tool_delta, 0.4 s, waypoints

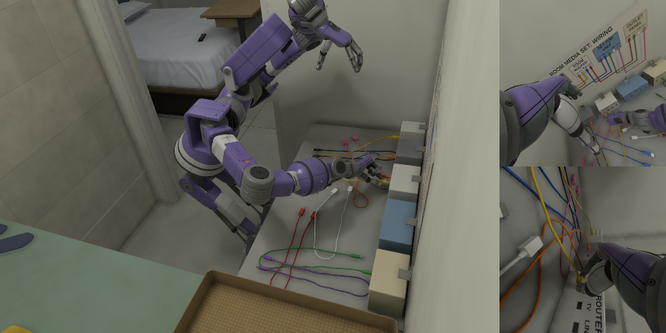R 328 959 1040, 72 66 -23, 39 -11 91, 3, tips 13 34 125, 16 60 125, 7 44 65, -10 42 58. L 193 533 1106, 0 100 0, -92 0 38, 96, tips 15 12 123, 21 -106 124, 4 -106 125, -13 -107 122. Base. Camera 1015, -9 62 78, 99 15 0

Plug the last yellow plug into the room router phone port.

R497501504500500500497t501506498i501494498m500500500r500500499 L501501500500500500500 B499500500
